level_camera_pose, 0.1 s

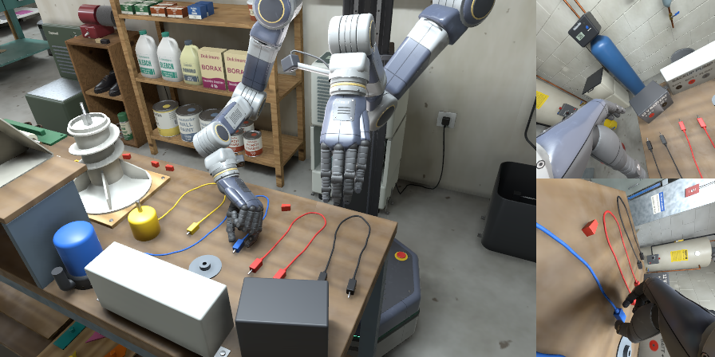R -110 654 701, -26 82 -51, 89 0 -45, 13, tips 15 28 125, 15 69 125, 6 43 74, -10 40 66, -22 39 60. L 85 424 602, 0 100 0, 23 0 97, 96, tips 15 12 123, 21 -106 124, 4 -106 125, -13 -107 122, -28 -104 102. Base. Camera 675, -4 57 82, 100 7 0
R472663425474582449589500455013t500500500i500500500m500500500r500500500l500500500 L521606400500600500523500597096t500500500i500500500m500500500r500500500l500500500 B500500500

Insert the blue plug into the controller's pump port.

R473665425474582449589500455007t500505500i500495500 L521606401
